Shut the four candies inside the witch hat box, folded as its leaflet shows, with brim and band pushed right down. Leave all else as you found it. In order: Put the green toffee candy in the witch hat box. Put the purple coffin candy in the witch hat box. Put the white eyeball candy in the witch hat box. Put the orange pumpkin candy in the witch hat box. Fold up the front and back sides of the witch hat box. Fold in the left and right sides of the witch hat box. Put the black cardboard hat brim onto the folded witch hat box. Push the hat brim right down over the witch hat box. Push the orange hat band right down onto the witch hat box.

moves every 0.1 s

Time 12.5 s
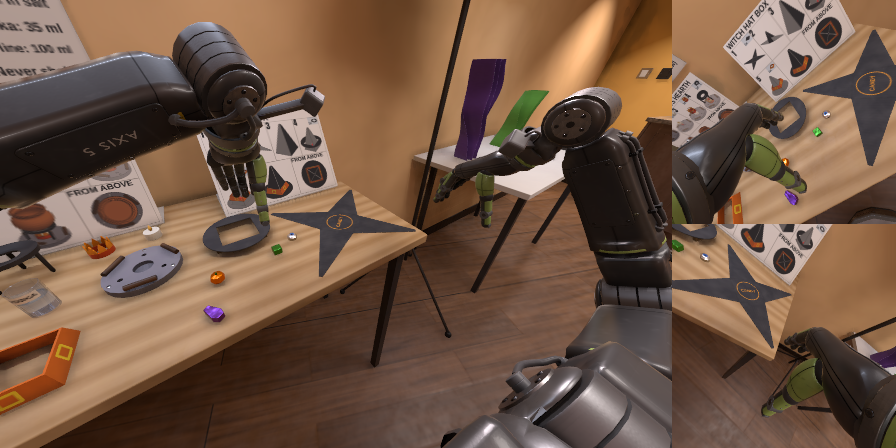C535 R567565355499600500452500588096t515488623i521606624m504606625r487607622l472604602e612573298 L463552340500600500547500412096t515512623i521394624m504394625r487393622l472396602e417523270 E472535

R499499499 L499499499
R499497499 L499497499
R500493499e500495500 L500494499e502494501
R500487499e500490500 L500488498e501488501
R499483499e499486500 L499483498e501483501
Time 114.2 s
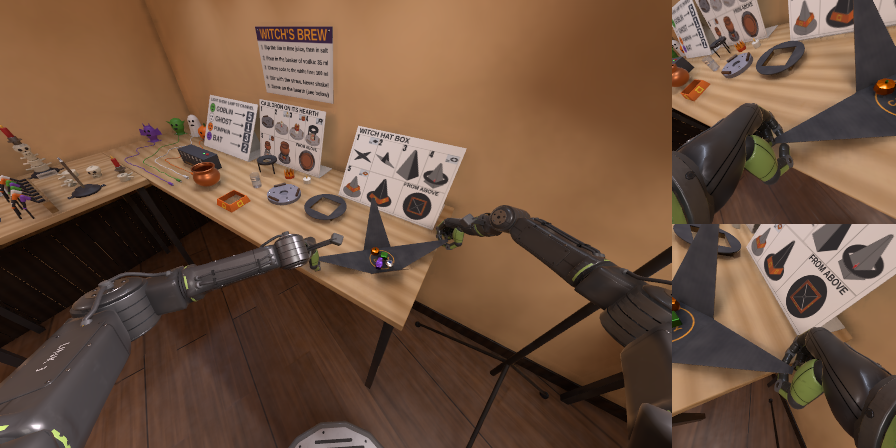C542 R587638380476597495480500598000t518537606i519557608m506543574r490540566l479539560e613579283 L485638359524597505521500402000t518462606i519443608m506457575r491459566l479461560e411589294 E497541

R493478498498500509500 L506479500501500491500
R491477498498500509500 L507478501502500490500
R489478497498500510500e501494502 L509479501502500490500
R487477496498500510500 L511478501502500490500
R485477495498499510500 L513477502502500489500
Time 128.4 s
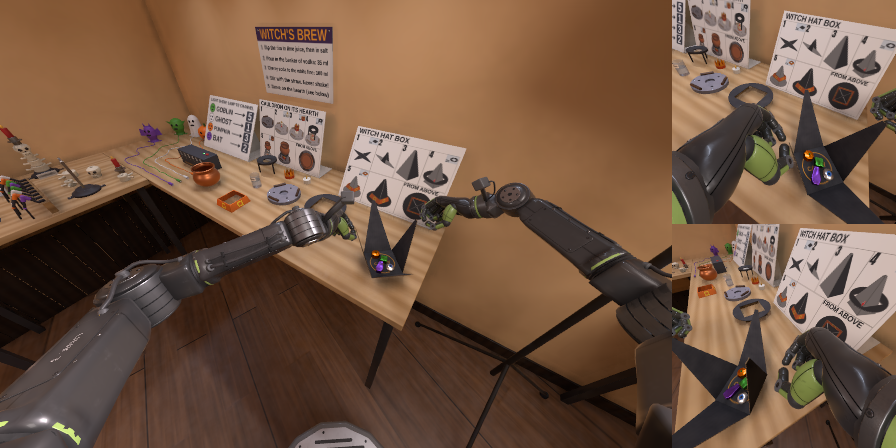C542 R564612375439578487480500598000t518537606i519557607m506543574r490540566l479539560e615576282 L510611364562577514521500402000t517463606i519443608m506457575r491459566l479461560e417586298 E497541

R499491499 L483498495499500504500
hold
L499499499
hold
R498498499
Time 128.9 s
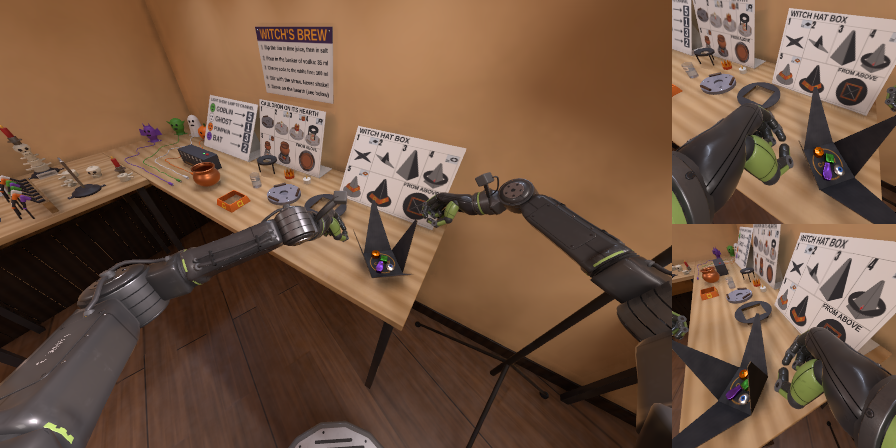C542 R564610375439578487479500598000t518537606i519557607m506543574r490540566l479539560e615575282 L506611363560579513521500402000t517463606i519443608m506457575r491459566l479461560e415585297 E497541

R496497498 L496500499
R494496498 L494502499
R495497499 L495501498
hold
L499499499
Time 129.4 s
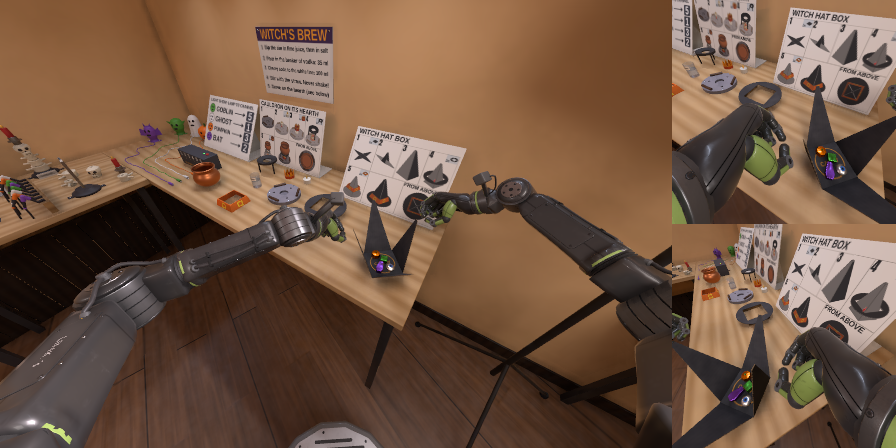C542 R563609375439578487479500598000t518537606i519557607m506543574r490540566l479539560e615575283 L505611363560579513521500402000t517463606i519443608m506457575r491459566l479461560e413585296 E497541

hold
Ri500500501
Rt500496505i499503505m500501503
Rt500485514i497519516m499505522
Rt500468518i501537517m498527543
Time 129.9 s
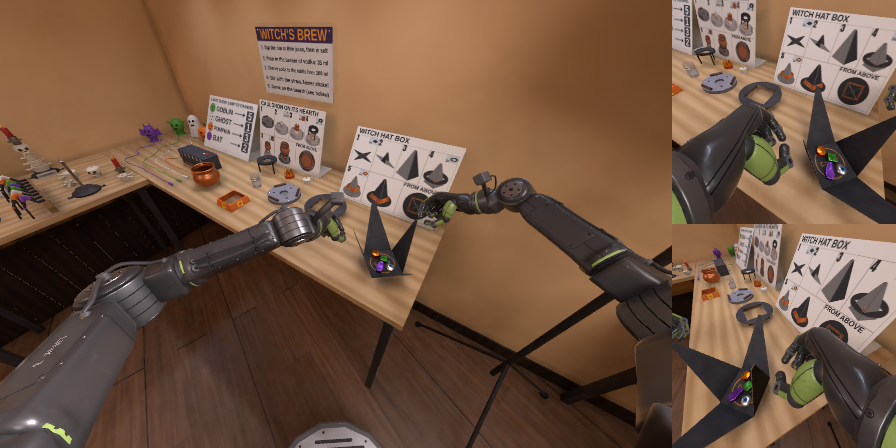C542 R563609375439578487479500598005t518533612i517562615m506544580r490540566l479539560e615575283 L505611363560579513521500402000t517463606i519443608m506457575r491459566l479461560e413585296 E497541

Rt497459513i504539511m498553546
Rt498466504i506529501m500557528
Ri505511499m502539509
Rt499492498i503505499m502517500
hold
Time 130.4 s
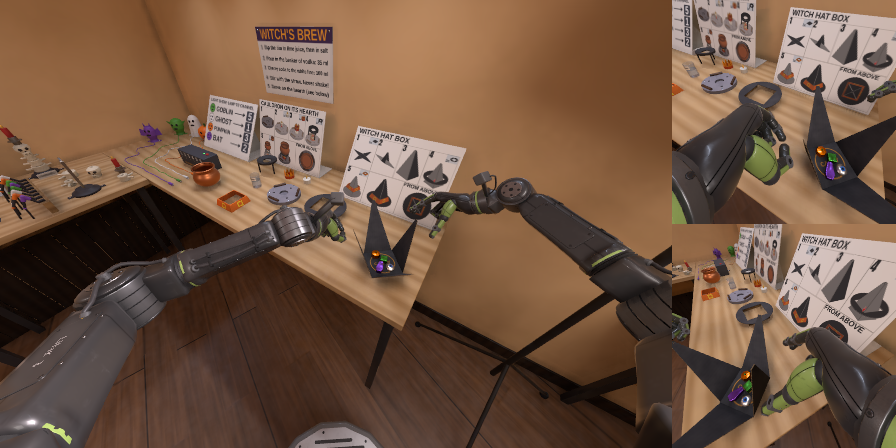C542 R563609375439578487479500598096t515489623i523603625m506606626r490540566l479539560e615575283 L505611363560579513521500402000t517463606i519443608m506457575r491459566l479461560e413585296 E497541

R497497498t499509501i501496500m501495499 L497497499500501501500
R489490496501498498500t500516501i500489500m500488499e500493503 L489489498501502505500e493486503
R480482494503495496500t500515501m500489500 L479478498502503509500
R469474492504492494500t500511500m500488500 L469468497502505513500
R461471490505490493500t500512500i501492499m500488500 L463463497503506516500
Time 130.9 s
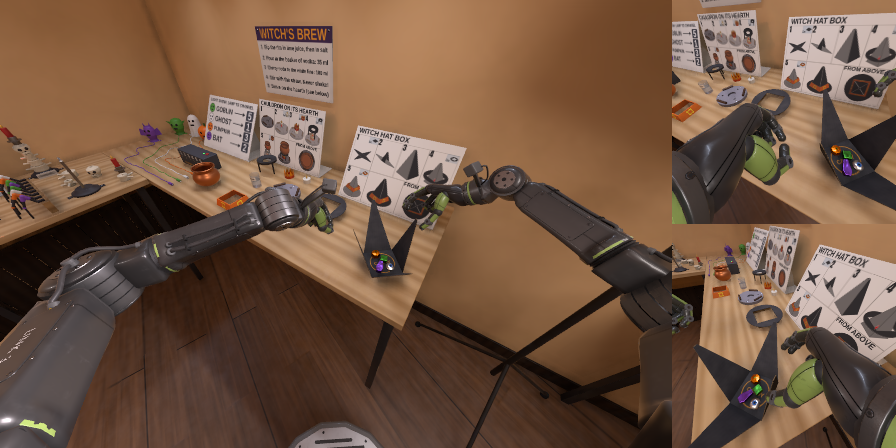C542 R553601372445582485471497596071t515506625i523592625m506591625r490540566l479539560e615571284 L494601363547587512515506401000t517463606i519443608m506457575r491459566l479461560e408576297 E497541

R456472489506489492500t500513500i501488500m500488500 L461461498503507517500
R454477488506488492500t500505500i500488500m500488500 L462461498503507518500
R452483488506487491500t500503500i500495500m500495500 L462460497503507518500e485466495
R451489487506487491500t500502500i500495500m500495500e481489521 L463461497503507517500e487467492
R449495487507487491500m500497500 L463463497503506517500
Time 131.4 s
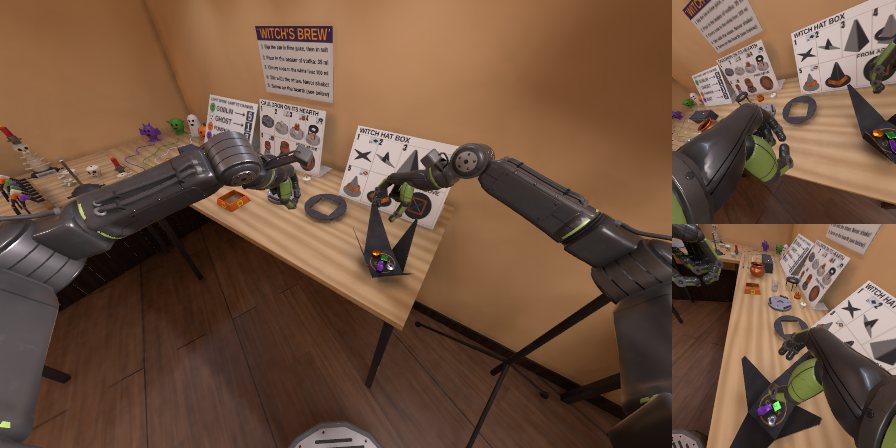C542 R531592367461591484451494587049t515515625i524579625m506579625r490540566l479539560e608566293 L475583362521597513500513401000t517463606i519443608m506457575r491459566l479461560e399558294 E497541

R449501487507487491500t500500499i500499500m500499500 L465465497503506516500
R450509487506487491500t500505499i499497499m500496499r500500498l500500498 L472472497502505513500
R451512487506488491500t500502500i500498500m500499500r499500500l500500499 L481480498501503509500
R453516488507488491500t500506500i500496500m500497500r500500498l500500498 L490489499500502505500
R455519488507488492500t500499501i500501501m500501501r500500501l500500501
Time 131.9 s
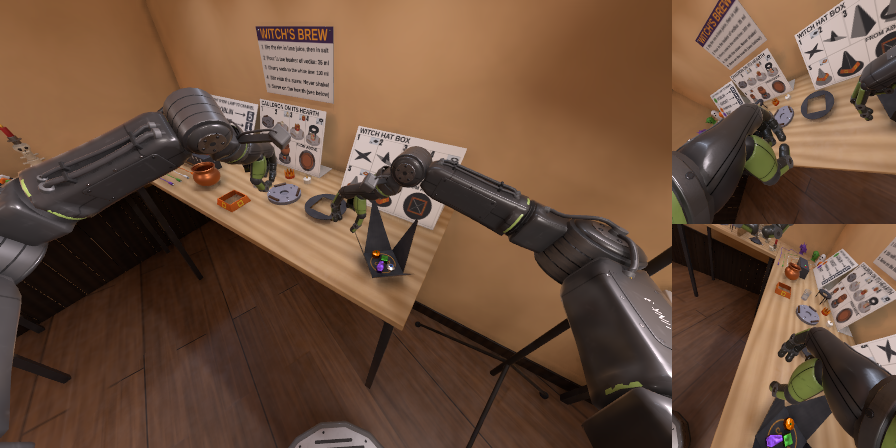C542 R503599360483598490428494570040t515520624i524574625m506575625r490540565l479539558e593566304 L461570361502599514489514402000t517463606i519443608m506457575r491459566l479461560e395549291 E497541

R456523488506488492500t500498500i500501500e468503515
R458525488505489492500
R460524489506490493500
R463525489505490494500
R472519491504492495500
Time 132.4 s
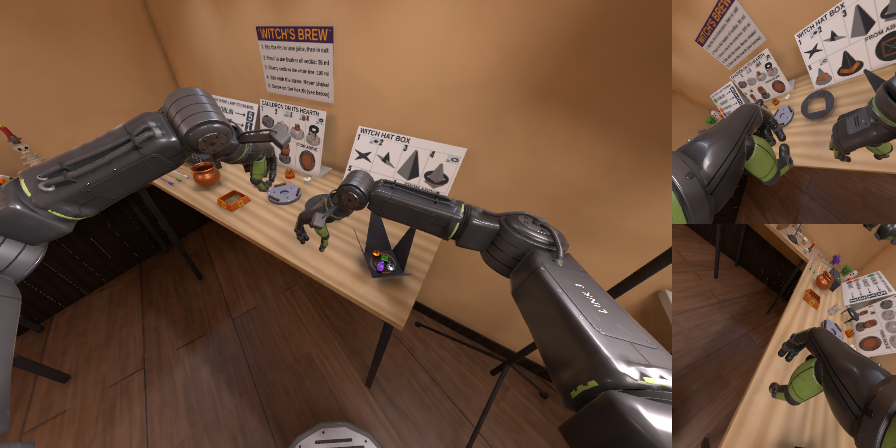C542 R482613354498600498415499553044t515517624i524576625m506576626r490540566l478539559e575569311 L461570361502599514489514402000t517463606i519443608m506457575r491459566l479461560e396549291 E497541

R481513493503495497500
R491506496502498499500
hold
hold
R502499499500500500500
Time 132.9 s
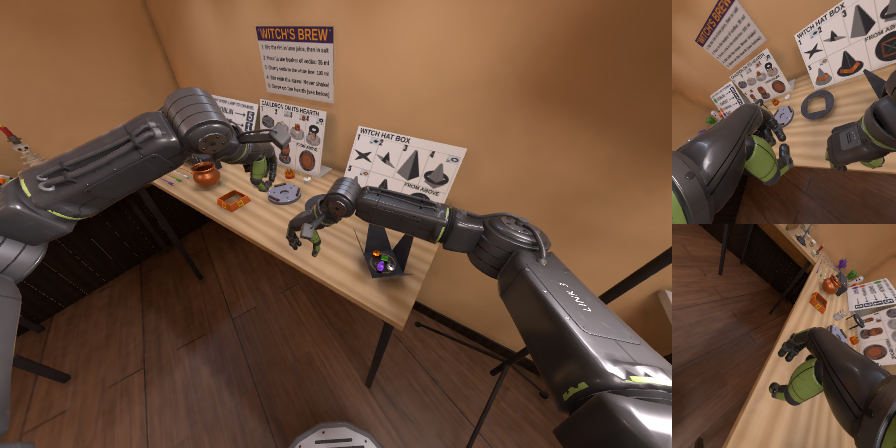C542 R478616353500600500414500551044t515517624i524576625m506576626r490540566l478539559e570570312 L461570361502599514489515402000t517463606i519443608m506457575r491459566l479461560e396549291 E497541

hold
L501499499
L502499499
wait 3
B501502498
B503506494
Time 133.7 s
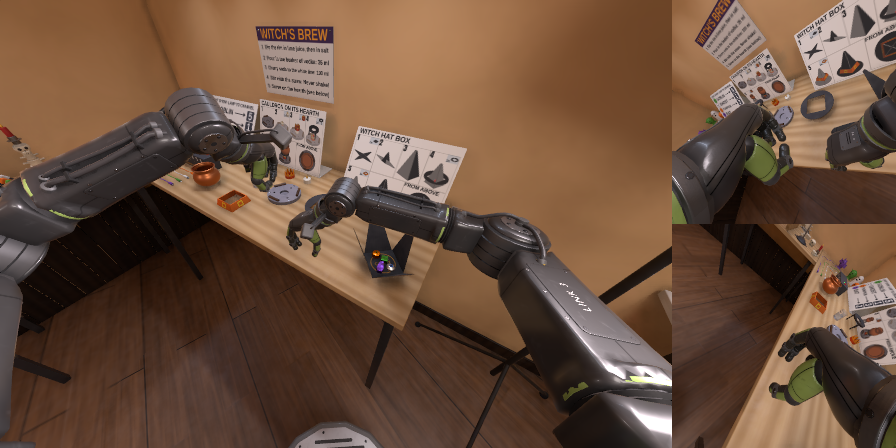C542 R478616354500600500414500551044t515517624i524576625m506576626r490540566l478539559e570570312 L462570361502599514489515402000t517463606i519443608m506457575r491459566l479461560e396549291 E497541

B506513487
B509520480
B512527474
B515534468
B519539462
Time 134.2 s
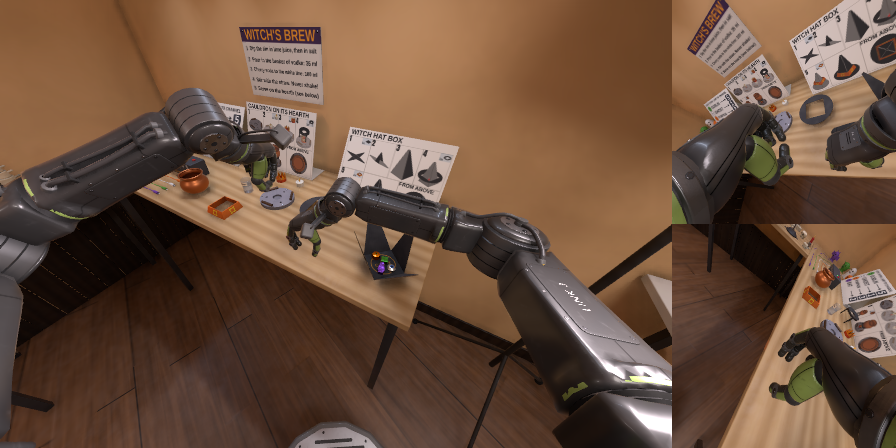C542 R478616354500600500414500551044t515517624i524576625m506576626r490540566l478539559e569570312 L462570361502599514489514402000t517463606i519443608m506457575r491459566l479461560e395550292 E497541

B522544456
B524549452
B525553448
B527555444
B529558442
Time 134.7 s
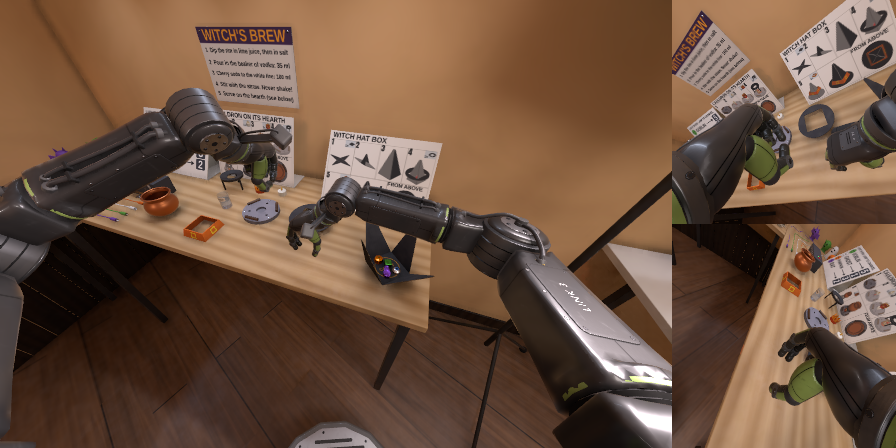C542 R478616354500600500414500551044t515517624i524576625m506576626r490540566l478539559e570570312 L462570361502599514489514402000t517463606i519443608m506457575r491459566l479461560e396549292 E497541

B530560440
B531562439
B531562438
B531562439
B531561440
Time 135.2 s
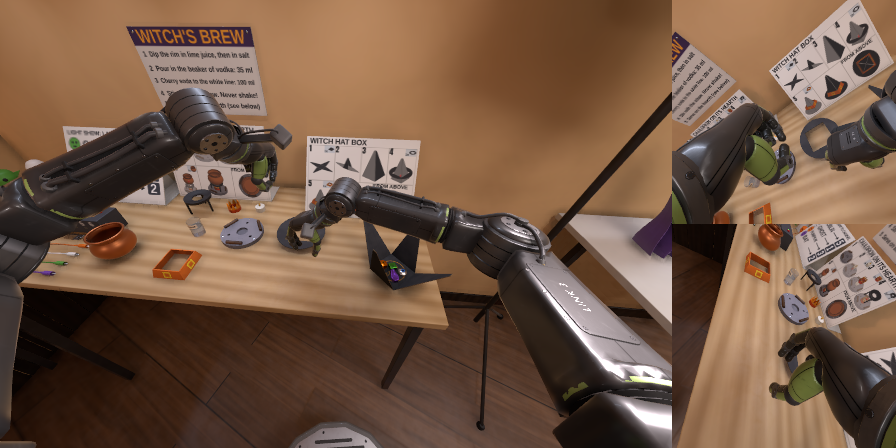C542 R478616354500600500414500551044t515517624i524576625m506576626r490540566l478539559e571570312 L462570361502599514489514402000t517463606i519443608m506457575r491459566l479461560e396549292 E497541

B530558442
B528555444
B525552448
B523549452
B521544457
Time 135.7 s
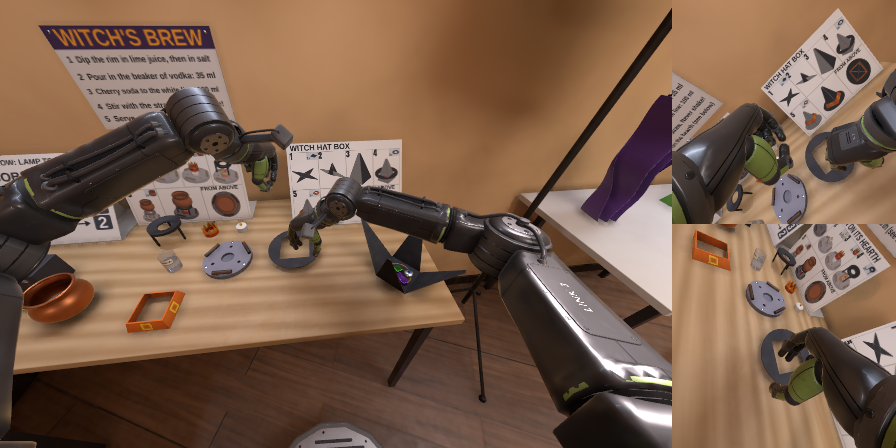C542 R479616353500600500414500551044t515517624i524576625m506576626r490540566l478539559e571570311 L462570361502599514489514402000t517463606i519443608m506457575r491459566l479461560e397549291 E497541

B519539461
B516533467
B512526474
B509520481
B506514487
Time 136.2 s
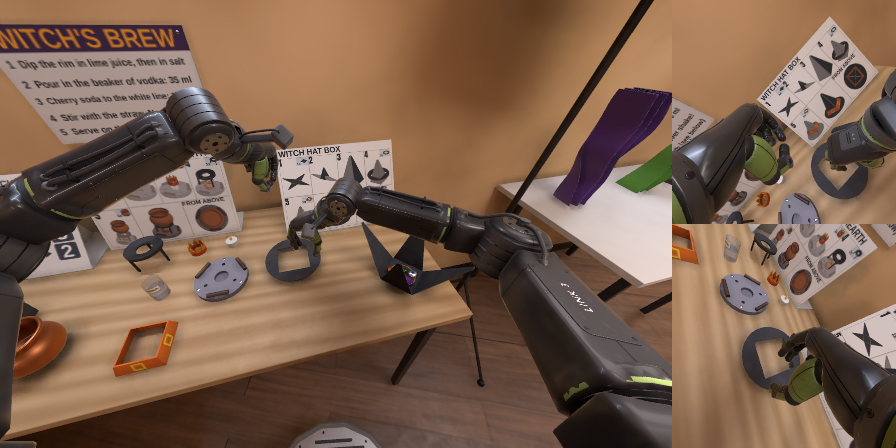C542 R479616353500600500414500551044t515517624i524576625m506576626r490540566l478539559e572570311 L462570361502599514489514402000t517463606i519443608m506457575r491459566l479461560e397549291 E497541

B503507493
hold
hold
hold
hold
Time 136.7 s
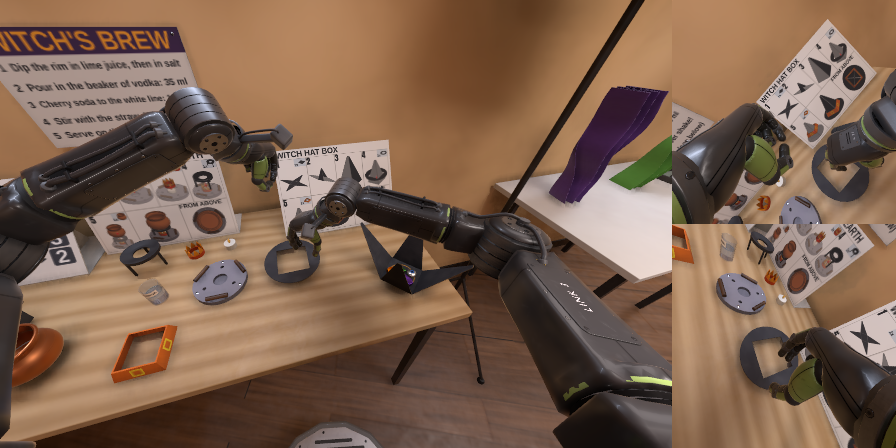C542 R478616353500600500414500551044t515517624i524576625m506576626r490540566l478539559e570570312 L462570361502599514489515402000t517463606i519443608m506457575r491459566l479461560e396549291 E497541

hold
R501513501 L500499499
R504528502
R505538503
R505542503
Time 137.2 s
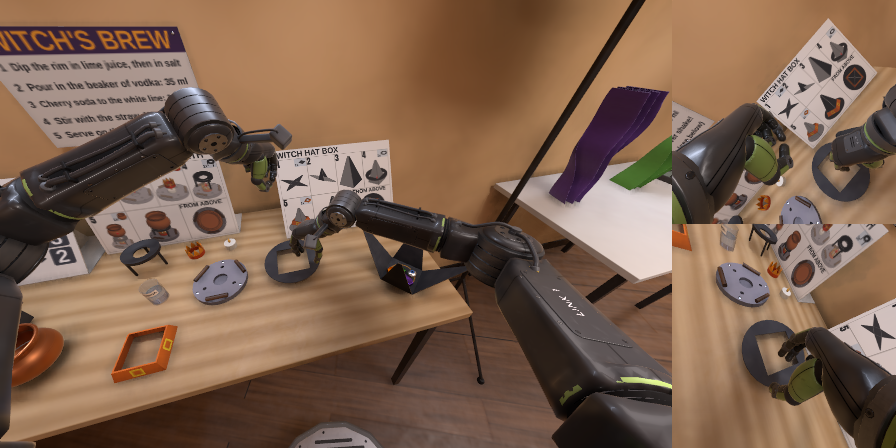C542 R479624354500600500414500551044t515517624i524576625m506576626r490540566l478539559e570576311 L462570361502599514489514402000t517463606i519443608m506457575r491459566l479461560e396549291 E497541

R504538501
R502530500
R501523500
R501519499e496507498
R501511498
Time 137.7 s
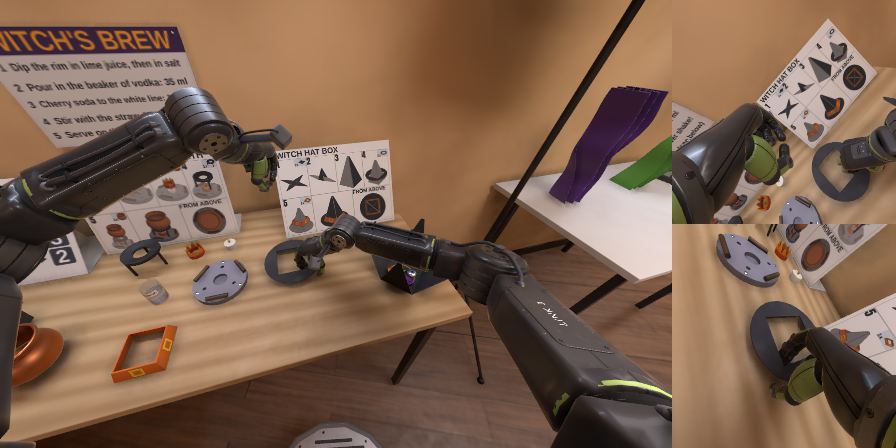C542 R480642356499600500414499550043t515517624i524576625m506575625r490540566l478539559e569583308 L462570361502599514489515402000t517463606i519443608m506457575r491459566l479461560e396549291 E497541

hold
hold
Rm500502500
R502505498m500502501
R501500498t500500501
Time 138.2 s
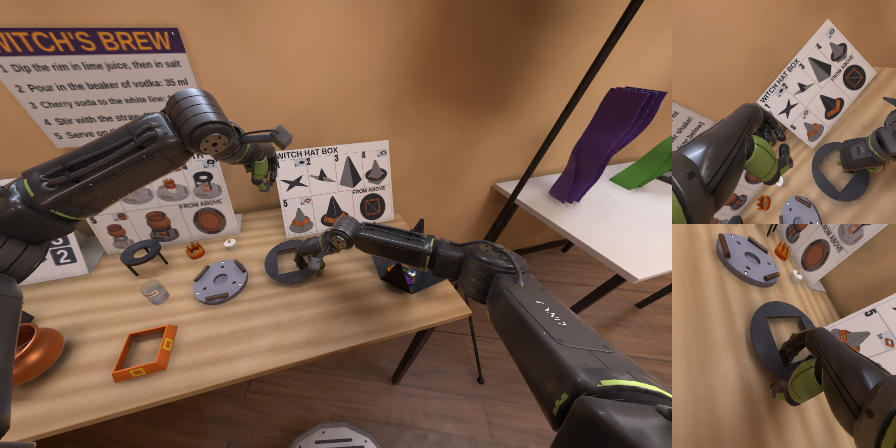C542 R480642356500600500414500550043t515517624i524576625m506575625r490540566l478539559e568583309 L462570361502599514489515402000t517463606i519443608m506457575r491459566l479461560e396550292 E497541

R501495499t500501501
R501492499t500505500i500498500m500498500r500500499l501500499
R501491498t501510499i500495500m500495499r500500497l501500497
R501493498m500494499
Rt500498500i500501500m501500500r500500501l500500501
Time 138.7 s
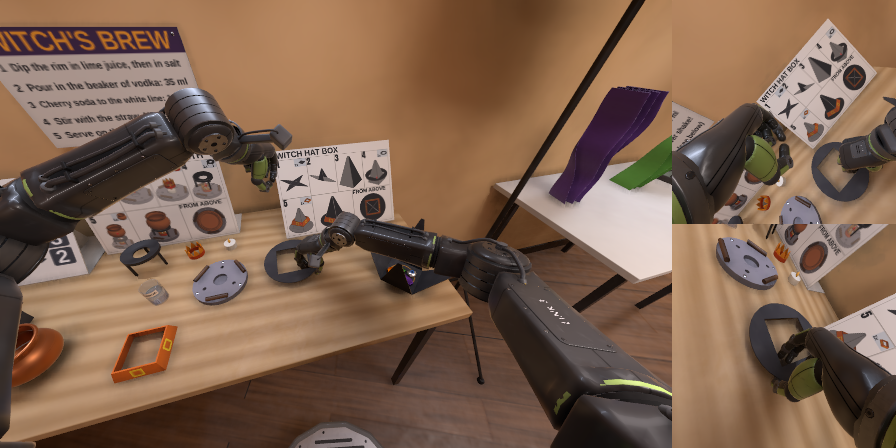C542 R480639356500600500414500550031t516526624i524572625m506572625r490540563l479539557e569582309 L462570361502599514489514402000t517463606i519443608m506457575r491459566l479461560e396549291 E497541

Ri500502500l500500502
Rt499502500i500496500m500496500
Rt500504500i500495500m500496500l500500501
Rm500496500
Rt500501500i500495500m500496500
Rt500499500i500501500m500496500
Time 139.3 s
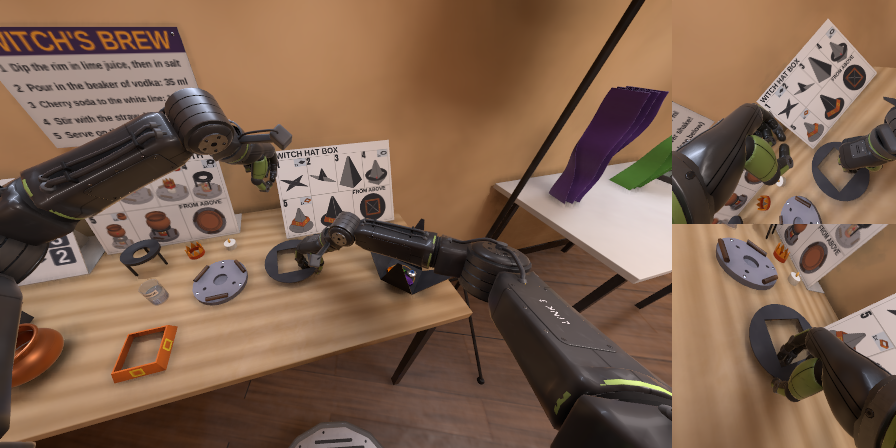C542 R480639356500600500414500550029t515524624i524568625m507568625r490540566l479539559e569582309 L462570361502599514489514402000t517463606i519443608m506457575r491459566l479461560e396549291 E497541

Rt500501500i499500500m499500500
Rt501507499i500499500m500500499r500500499l500500499
Rt501510498i500496499m500499499r500500497l501500497
Rt500506498i500497499
R501496499t500505499i500496499m500496499r500500497
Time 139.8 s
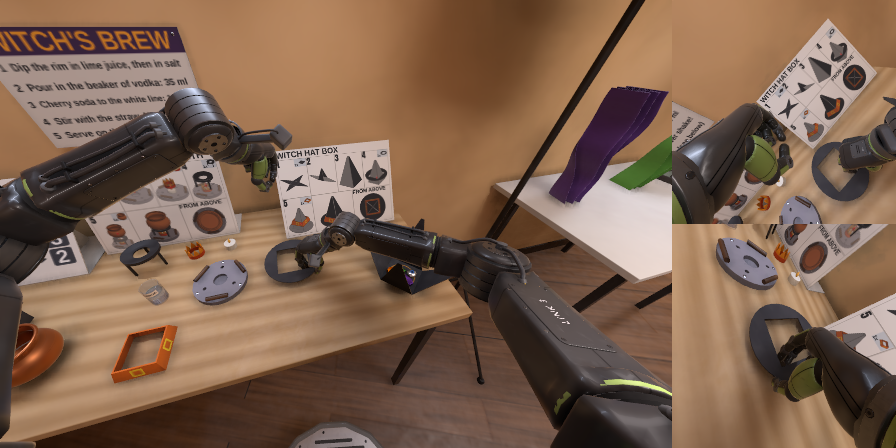C542 R480639356500600500414500550028t515526624i524569625m507569625r490540563l479539557e569582309 L462570361502599514489514402000t517463606i519443608m506457575r491459566l479461560e396549291 E497541

R501492498r500500497l500500498
R501486499500499500500l500500498
R501484499t501507499r500500497l500501498
R500489499r500501498l500501498
Rr500501498
